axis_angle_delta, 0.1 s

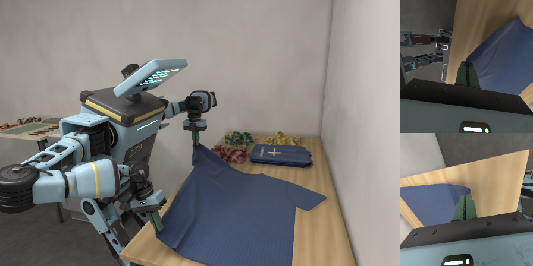R 361 -330 908, 30 0 -95, -95 -1 -30, 3. L 318 178 1033, 0 0 -100, 100 1 0, 4. Base. Camera 758 -948 1448, -33 90 -29, 94 33 -5

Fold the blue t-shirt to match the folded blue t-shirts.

right position: -0.2 0.0 0.1; rotation: -0.08 -1.00 0.00 0.2; gripper: 0.1
left position: -0.2 0.0 0.1; rotation: 0.16 -0.99 0.07 0.2; gripper: 0.1
base: -5.0 0.0 0.0
